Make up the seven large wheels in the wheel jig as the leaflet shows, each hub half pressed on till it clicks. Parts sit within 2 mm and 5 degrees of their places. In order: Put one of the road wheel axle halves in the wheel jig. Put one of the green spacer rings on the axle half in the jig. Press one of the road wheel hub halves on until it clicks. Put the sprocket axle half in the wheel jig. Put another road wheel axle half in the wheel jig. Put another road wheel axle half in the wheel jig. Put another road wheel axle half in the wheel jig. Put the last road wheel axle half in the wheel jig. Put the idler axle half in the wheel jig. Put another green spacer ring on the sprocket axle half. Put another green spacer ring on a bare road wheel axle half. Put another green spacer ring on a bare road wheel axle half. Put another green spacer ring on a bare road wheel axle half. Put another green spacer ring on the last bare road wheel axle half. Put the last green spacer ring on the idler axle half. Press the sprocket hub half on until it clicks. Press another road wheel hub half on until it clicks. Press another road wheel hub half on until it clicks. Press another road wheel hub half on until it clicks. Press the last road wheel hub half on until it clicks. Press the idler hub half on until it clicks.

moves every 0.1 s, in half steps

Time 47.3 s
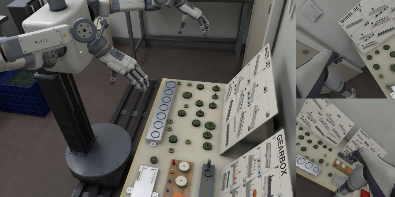C542 R471635418500600500596500473096t515488623i521606624m504606625r487607622l472604602e370587394 L538652528500600500404500527096t515512623i521394624m504394625r487393622l472396602e492643605

hold
B500497500
B500488500
B500475500
B500463500
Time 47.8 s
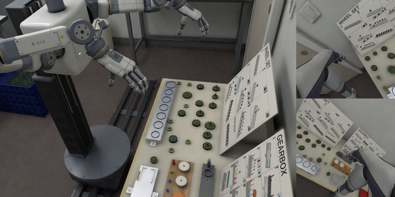C542 R470634413500600499596500473096t515488623i521606624m504606625r487607622l472604602e368587389 L536652522500600499404500527096t515512623i521394624m504394625r487393622l472396602e491643600

B501452500
B501444500
B500438501
B500435501
B500434501
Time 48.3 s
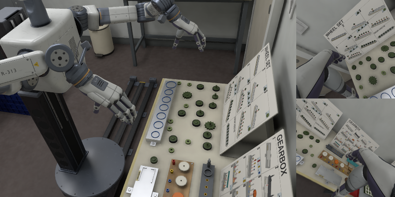C542 R461635381500600500596500474096t515488623i521606624m504606625r487607622l472604602e361587360 L528652491500600500404500527096t515512623i521394624m504394625r487393622l472396602e483643571

B500435500
B501440500
B501447500
B500455500
B500464500
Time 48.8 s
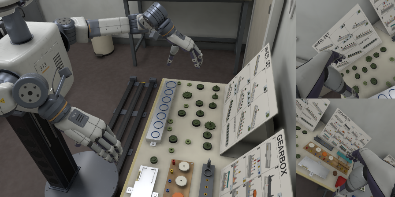C542 R454635353500600500596500474096t515488623i521606624m504606625r487607622l472604602e353587331 L520652462500600500404500526096t515512623i521394624m504394625r487393622l472396602e475643542

B500476500
B500489500
hold
hold
hold
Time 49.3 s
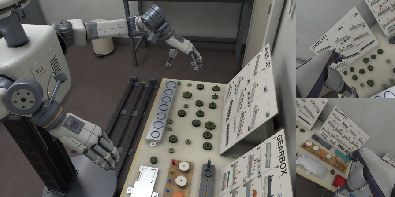C542 R453634350500600500596500474096t515488623i521606624m504606625r487607622l472604602e351587324 L519652459500600500404500526096t515512623i521394624m504394625r487393622l472396602e473643536

hold
hold
hold
hold
hold
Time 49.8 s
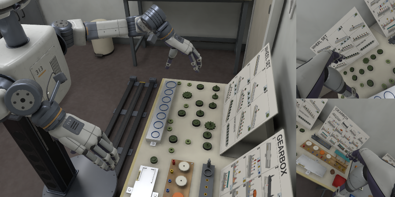C542 R453635349500600500596500474096t515488623i521606624m504606625r487607622l472604602e351587324 L519652459500600500404500526096t515512623i521394624m504394625r487393622l472396602e473643536

hold
hold
hold
Li499500500m500510500r500504501
Li497500500m500534493r500524499l501512505
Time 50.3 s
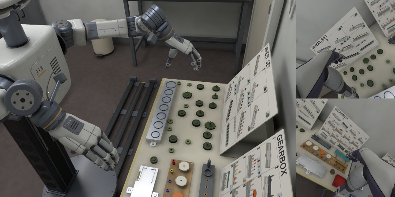C542 R453635349500600500596500474096t515488623i521606624m504606625r487607622l472604602e351587324 L519652459500600500404500526096t515512623i520394624m504401625r488397622l472396603e473643536

Li495500500m501554471r501557481l504543504
Lm502547457r502558455l507562480
Li497500500m502524463r503535451l505547455
Lr501509469l502519458
Lm500502493l500500478
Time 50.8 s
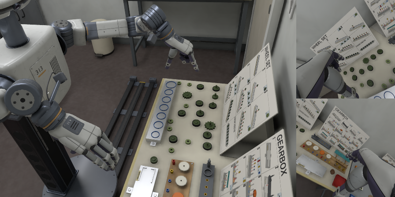C542 R453635349500600500596500474096t515488623i521606624m504606625r487607622l472604602e351587324 L519652459500600500404500526072t515512623i515395624m506456578r490460570l478462564e473643536

Lm500501495r500500495l501499493
L502502499t500492501i500512501
R499500498 L504510500t500488502i500516500m500500498
R498500496 L509522500t500487501i500514496
R498500492 L515538499t500489496i501514484
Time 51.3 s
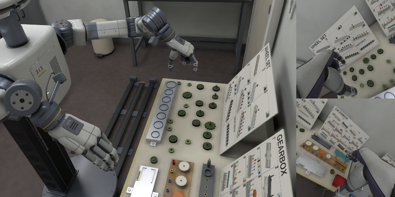C542 R452635348500600500596500474096t515488623i521606624m504606625r487607622l472604602e351588324 L520655459500600500404500526049t515499625i515413622m506457574r490460567l479461560e473644536

R497500490 L520552499t500490491i501512484
R497500488 L521558501t501488483i501508489
R497500488 L522560500t500490486
R498500487 L522562500t499496497i500503499r500499499
R498500487 L521564498t499501500i500501500
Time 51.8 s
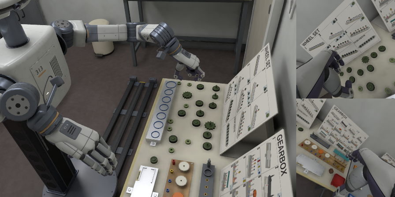C542 R452635345500600500596500474096t515488623i521606624m504606625r487607622l472604602e350590323 L526671459500600500404500527028t516484610i516426607m506457574r490460566l479461560e471651537

R497500488 L522568500t500499499i500502499
R497500488 L521568498t501492496i501507498m500500498r500500498l500500498
R497500488 L520568499t500501499i500499500m500500499r500500499l500500499
R497500488 L520568499t500501500i500499501m500500501r500500501e492520502
R497500488 L522570500t500501499i499496501m500500501r500500501l500500501
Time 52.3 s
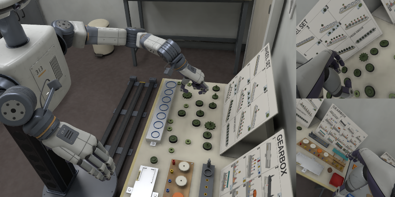C542 R451635342500600500596500474096t515488623i521606624m504606625r487607622l472604602e348593322 L532689458500600500404500527026t516483608i517427607m506457574r490460566l479461559e469658536

R497500488 L522566500
R497500488 L521570498i500498500
R497500488 L521568498
R497500488 L521568501
R497500490 L521560501
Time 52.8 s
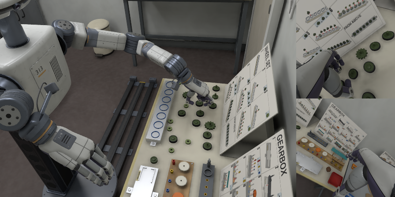C542 R450635339500600500596500474096t515488623i521606624m504606625r487607622l472604602e347595321 L537707459500600500404500526026t516482607i517425607m506457574r490460566l479461559e467664534

R498500492 L515548499
L509530500
R499500498 L503514501
hold
L500500500
hold
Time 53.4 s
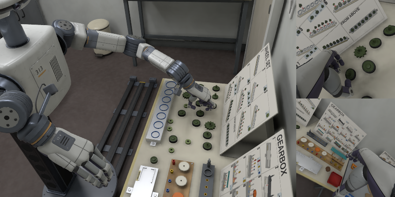C542 R450635338500600500596500474096t515488623i521606624m504606625r487607622l472604602e347596321 L539712458500600500404500527026t516482607i517425607m506457574r490460566l479461559e466667532

L500504500
L501512502
L501522502
L500528500
L500528500
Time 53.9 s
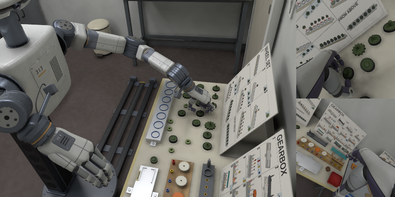C542 R450635338500600500596500474096t515488623i521606624m504606625r487607622l472604602e347596321 L539717459500600500404500526026t516482607i517425607m506457574r490460566l479461559e465669532

L500518500
L500510500t501495500i500505500
hold
L500502500i501505501
Li500505501
Lt499503500i500501500
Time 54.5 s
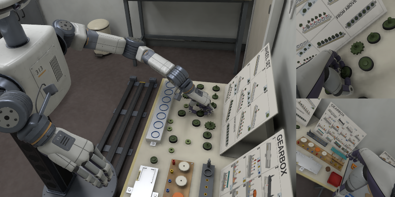C542 R450635338500600500596500474096t515488623i521606624m504606625r487607622l472604602e347596321 L539719459500600500404500526019t517478607i517430608m506457574r490460566l479461559e465670532

Lt500499499i501503498m500500498r500500499l500500499
Lt500494498i501506497m500500497r500500497l501500497
Lt501491498i501507497m500500497
L500494500i501508497m500500497r500500497l501499497
L498478501t501491497i502509497m500500497r500500497
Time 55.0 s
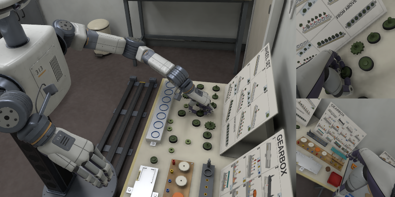C542 R450635338500600500596500474096t515488623i521606624m504606625r487607622l472604602e347596321 L539719459500600500404500526018t517477607i517431607m506457571r490460563l479461556e465670532

L493460508t501490497i502510497m500500497r500500497l500500498e504480518
L476450528500498500500t500492498i501508498m500500497r500500497l500500498e496476542
L456456551500494500500t500496498i500506498m500500497r500500497l500500498
L436478569500490500500i500505498m500500497l500499498
L424498582501488502500t500495498i501506498m500500497r500499498l500499498
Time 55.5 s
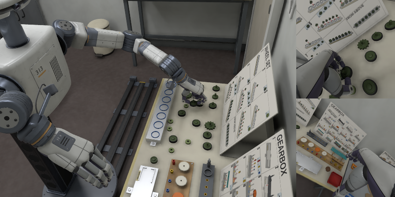C542 R450635338500600500596500474096t515488623i521606624m504606625r487607622l472604602e347596321 L531709468501600500403501522018t517477607i517431608m506457566r490460558l479460553e461666544

L423506584501488502500t500494497i501507497m500499498
L422508583501488502500t500493497i501508497l500499499
L422510583501488502500t500492497i501509497m500499499r499499499e439470585
L429508577498490501500t500491496i502510496
L445506560498492501500r500499499
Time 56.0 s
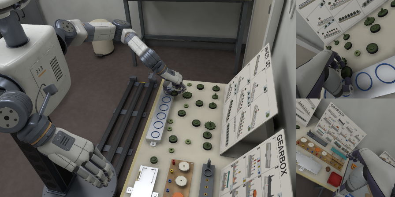C542 R450635338500600500596500474096t515488623i521606624m504606625r487607622l472604602e347596321 L511711489501600500401501512019t517477607i517431608m506455563r490458557l478459551e446660566

L465504537t500491497r500499499
L486502516501498502500t500492497i501509496
L495502504t500495498i501506498r500499499
Lt500496498i501505498r500499500
hold
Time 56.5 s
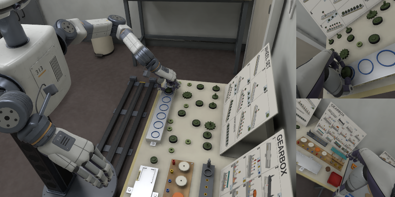C542 R450635338500600500596500474096t515488623i521606624m504606625r487607622l472604602e347596321 L506711494500600500400500510019t517477607i517431608m506455563r490457556l478458551e442657571

hold
L500504500
L502508499
L500510500
L500508500
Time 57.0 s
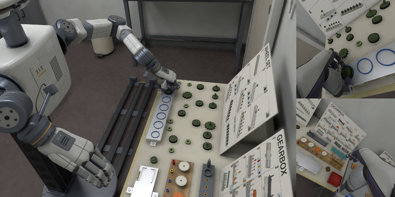C542 R450635338500600500596500474096t515488623i521606624m504606625r487607622l472604602e347596321 L506713494500600500400500510019t517477607i517431608m506455563r490457556l478458551e442658571

hold
hold
hold
Lt500498499i501504499
Lt500499500i500501500
Lt500502500i500498500
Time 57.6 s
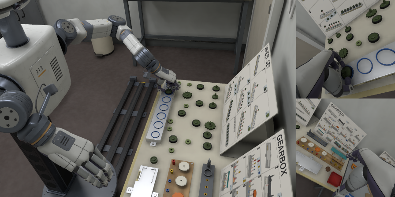C542 R450635338500600500596500474096t515488623i521606624m504606625r487607622l472604602e347596321 L506713494500600500400500510019t517477607i517431608m506455563r490457556l478458551e442658571

L503496501t499504501i499496500
L512476507500496500500t499506500i499494500m500500501r500500501l500500501
L526456516500490500500t500496499i500502499m500501511r500503510l501503508
L543460528500484500500t500495499r500503509
L559478538500478500500t500496500i500504500r500501507
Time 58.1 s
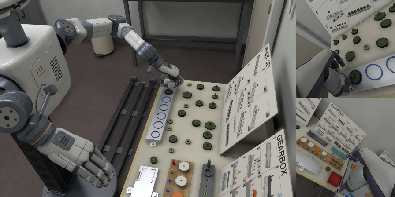C542 R450635338500600500596500474096t515488623i521606624m504606625r487607622l472604602e347596321 L511706498500600500400500503019t517477607i517430607m506457572r490460564l479461558e443656570

L567502541500476500500t500499499i500502499r500500502
L570516543500474500500t501495498i501505498m500500498r500500498l500499499
L569524544502474499500t500501500i500501500m500500501r499500500l500499500
L565526542502476499500t500498500i500504500m500500499r500500499l500499499
L552522533502482499500t500501501i500498501m500500502r500500501l500500501
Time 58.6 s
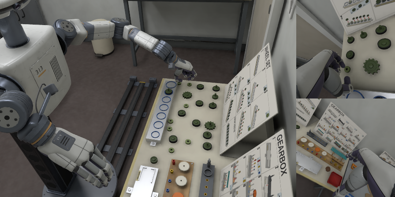C542 R450635338500600500596500474096t515488623i521606624m504606625r487607622l472604602e347596321 L529710509499600500402500481015t517475606i517433607m506457573r490460565l479461559e447659565

L535514521499488498500m500500501r500500501
L516508510499494498500
L504502505
hold
hold
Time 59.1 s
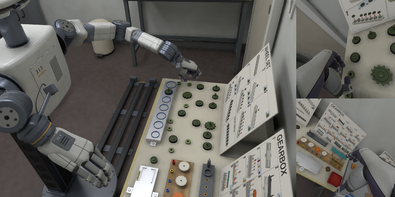C542 R450635338500600500596500474096t515488623i521606624m504606625r487607622l472604602e347596321 L533712512500600500403500475016t517475606i518432607m506457574r490460566l478461559e448660564

L500514500
L500526500e501504497
L499532498e503504496
L499530498
L500524500
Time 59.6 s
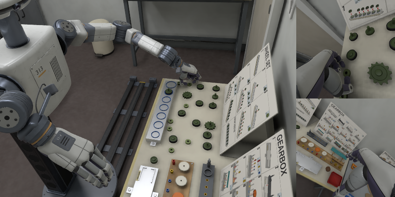C542 R450635338500600500596500474096t515488623i521606624m504606625r487607622l472604602e347596321 L533718512500600500403500475016t517475606i518432607m506457574r490460566l478461559e448662563

L500516500t500495500i500504500
L500508500
Li500504500
Li500504501
Lt500503500i500500501
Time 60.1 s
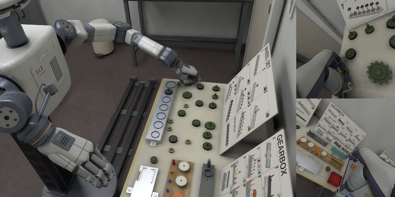C542 R450635338500600500596500474096t515488623i521606624m504606625r487607622l472604602e347596321 L533720512500600500403500475009t517471607i518436608m506457574r490460566l478461559e448662563

Lt500500499i500502499m500500499r500500499
Lt501497498i501504498m500500497r500500497l501500497
Lt501494498i501506498
L499498498m500500497r500500497
L499486498t500495499i501506498m500500497r500500497l501500498
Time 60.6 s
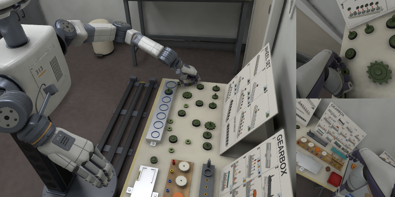C542 R450635338500600500596500474096t515488623i521606624m504606625r487607622l472604602e347596321 L533719512500600500403500475008t518470606i518437608m506457570r490460562l479461556e448662563

L494472496500498500500t500494499m500500497l501500498
L477454485500494500500t500494498i501507497m500500497r500500497l500500498
L455444471500492500500m500500497l500500498
L433444459500488500500m500500497r500499497l500500498
L420452450501486502500
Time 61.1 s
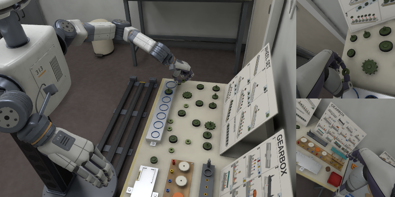C542 R450635338500600500596500474096t515488623i521606624m504606625r487607622l472604602e347596321 L522707505501600500405500468008t518470606i518437608m506456565r490460558l479461553e448660564

L415474446501484502500m500499497r500499498l500499498
L421496448501486502500
L435506458501488502500
L455506473501492502500m500499499r500499499l500499499e508510485
L478504486
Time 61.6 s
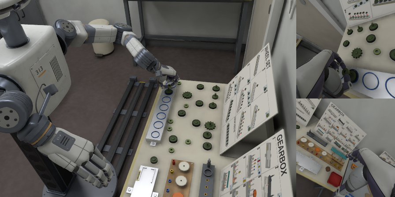C542 R450635338500600500596500474096t515488623i521606624m504606625r487607622l472604602e347596321 L506706494500600500409500459009t518469606i518437608m506455563r490459556l478459551e449664561

L493502495
Lt499495498r499498499l500499500
hold
hold
L500504500
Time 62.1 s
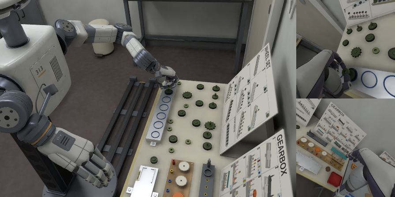C542 R450635338500600500596500474096t515488623i521606624m504606625r487607622l472604602e347596321 L506706494500600500409500459009t518469606i518437608m506455562r490457556l478458551e450664560

L498508501
L498516501
L499522503
L500522500
L500518500
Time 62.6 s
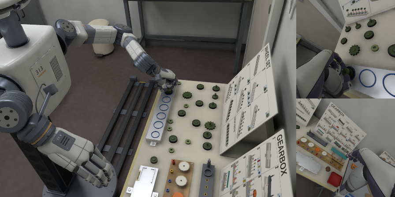C542 R450635338500600500596500474096t515488623i521606624m504606625r487607622l472604602e347596321 L505710494500600500409500459009t518469606i518437608m506455562r490457556l478458551e449665560

L500512500
hold
hold
Lt500496498i501506497
Lt500499499i500502499
Lt500501500i500499500
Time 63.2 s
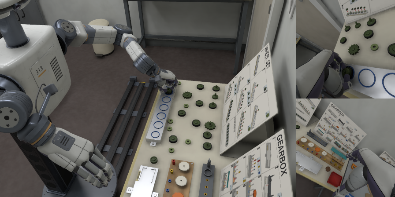C542 R450635338500600500596500474096t515488623i521606624m504606625r487607622l472604602e347596321 L505711494500600500409500459009t518469606i518437608m506455562r490457556l478458551e449666560

L502498499
L507486496t500504501i500497500
L518474491499498498500t499505500i499495500m500500501
L544476476500496500500t498510500i498489500m500501505r500501502l500500503
L571488459500494500500i499491500m500501506r500502506l501502505
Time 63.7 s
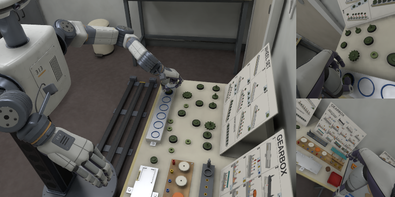C542 R449635338500600500596500474096t515488623i521606624m504606625r487607622l472604602e347596321 L512707491500600500410500457022t516478607i516427608m506455566r490457557l478458552e452666557

L589502450500494500500m500500506r500501504l501503506
L594512447500494500500m500500506r500502506l501501503e548508421
L594518447500494500500m500501505r500501505l500500502e547502414
L591520449501494497500r500502503l500500502e542500413
L572516460501494497500m500500502r500500502
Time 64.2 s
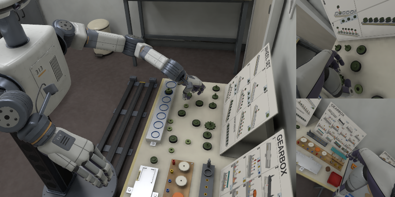C542 R450635338500600500596500474096t515488623i521606624m504606625r487607622l472604602e347596321 L536711478499600500412499452026t516481606i516424608m506457573r490460565l478460558e464668535

L549512474m500500501
L525506488499498498500l501500501
hold
hold
L500500500
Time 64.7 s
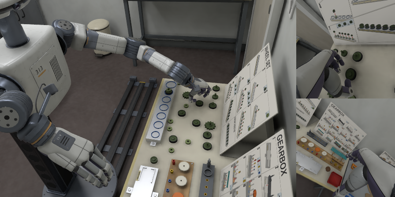C542 R450635338500600500596500474096t515488623i521606624m504606625r487607622l472604602e347596321 L540712475500600500413500451026t516481606i516424608m506456574r490460566l479460559e467668529

L502502499
L500512500
L498522501
L498528501
L500526500
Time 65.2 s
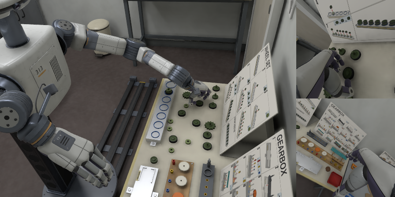C542 R450635338500600500596500474096t515488623i521606624m504606625r487607622l472604602e347596321 L540716475500600500413500451026t516481606i516424608m506456574r490460566l479460559e466670528

L500520500
L502512499t501495500i501505500
L500506500
L500502500i501505500
Li500505500
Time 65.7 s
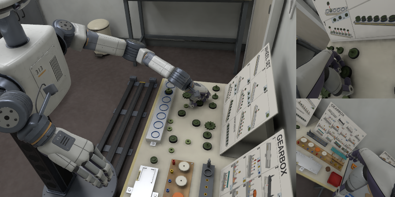C542 R450635338500600500596500474096t515488623i521606624m504606625r487607622l472604602e347596321 L541719475500600500413500451020t517477607i517429608m506456574r490460566l479460559e466671528

Lt500502500i500502499
Lt500498499i501505498m500500498r500500498l500500498
Lt500493497i501507496m500500497r500500497
Lt500492497i501507497m500500497r500500497l501500497
Lt500490497i501510497m500500497r500500497
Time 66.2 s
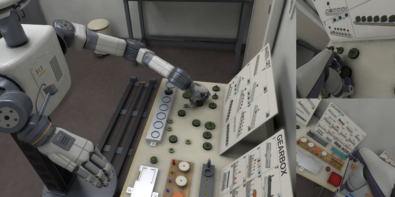C542 R450635338500600500596500474096t515488623i521606624m504606625r487607622l472604602e347596321 L541719475500600500413500451018t517477606i517431607m506456571r490460563l479460556e466671528

L500490500m500500497r500500497l501499498
L498478501m500500497r500500497l500500498
L488464508m500500497r500500497l500500498
L470454517
L446452531m500500497r500499497l500499498e487486555
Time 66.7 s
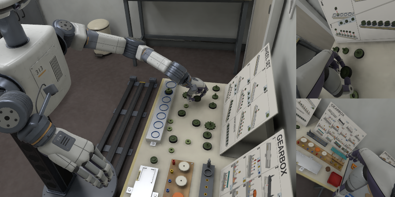C542 R450635338500600500596500474096t515488623i521606624m504606625r487607622l472604602e347596321 L536711477500600500413500451018t517476606i517431608m506456567r490460559l479460553e465669531

L425456541e477486571
L413466549m500500497l500499498e469490578
L410476549e463494574
L410490549m500499498r500499499l500499499e459494571
L414504547
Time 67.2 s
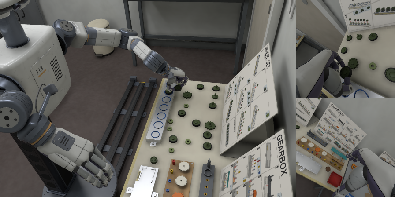C542 R450635338500600500596500474096t515488623i521606624m504606625r487607622l472604602e347596321 L514704489501600500413501451018t517476606i517431608m506456563r490459556l478458551e457667550

L432508538
L454506525r499498499
L477504511
hold
hold
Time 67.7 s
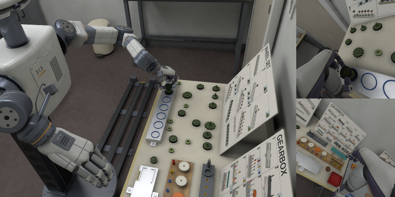C542 R450635338500600500596500474096t515488623i521606624m504606625r487607622l472604602e347596321 L505705494500600500413500451018t517476606i517431608m506455562r489457555l478458551e451666558

hold
L501504502
L501508502
L500514500
L500514500
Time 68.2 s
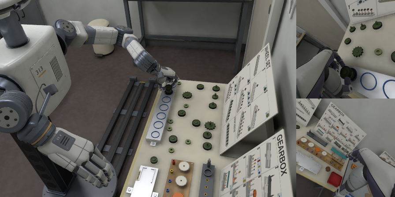C542 R450635338500600500596500474096t515488623i521606624m504606625r487607622l472604602e347596321 L505707494500600500413500451018t517476606i517431608m506455562r489457555l478458551e451666558

L500510500
hold
hold
hold
L500508500t501486495i503516492m500500501r500500501
L500518500t501481493i504521489
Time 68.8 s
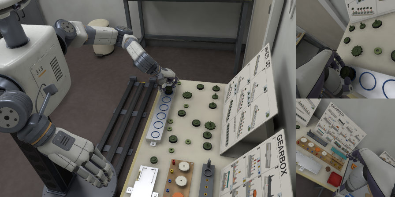C542 R450635338500600500596500474096t515488623i521606624m504606625r487607622l472604602e347596321 L506709494500600500413500451018t517476606i517431608m506455563r490457556l478458551e450667558

L500522500t501480492
L497530499i504521489
L497532499r500500499
Lt502480493m500500499
hold
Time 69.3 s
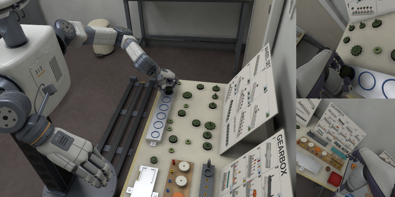C542 R449635338500600500596500474096t515488623i521606624m504606625r487607622l472604602e347596321 L505710494501600500413501451018t516476605i517430607m506455563r490457556l478458551e450668558

hold
hold
hold
L498512501t502482495i503518493
L500504500t501491498i501509497
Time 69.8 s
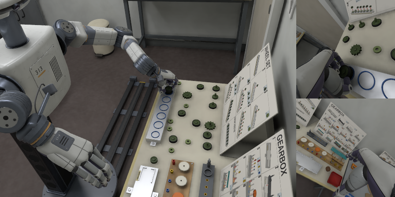C542 R449635338500600500596500474096t515488623i521606624m504606625r487607622l472604602e347596321 L505711494501600500413500451017t516475605i517432606m506455562r490457556l478458551e450668558

L500496500t500501500i500501500
L500496500t500503501i500499500
Lt499505500i500498499
Lt498503500
Lt498502499
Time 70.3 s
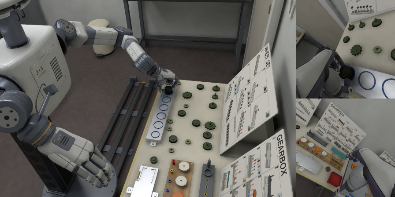C542 R450635338500600500596500474096t515488623i521606624m504606625r487607622l472604602e347596321 L505710494500600500413500451023t515480605i517429605m506455562r490457556l478458551e450668558

Lt500500499i500499500
L503500496t501503501i499494501m500501502r500501502l500501501
L511498486t501504501m500501506r500502504l500502504
L524496468i499495501m500500507r500501503l501503504
L542494441t500502501m500500506r500501506l501501505e540510440
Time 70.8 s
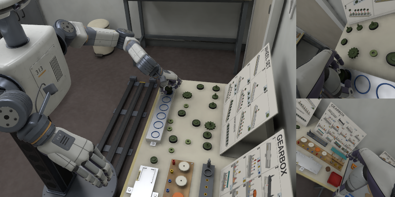C542 R450635338500600500596500474096t515488623i521606624m504606625r487607622l472604602e347596321 L509710489500600500413500451029t516483607i516423607m506456569r490459560l478461555e452669555

L558494423i500499501m500500506e551510417
L566498412i500499501r500500503l500500503e552510406
L567504409t500501500r500500502e545508402
L567506409m500500501r500500502l501500502e542502399
L566506412e537496397
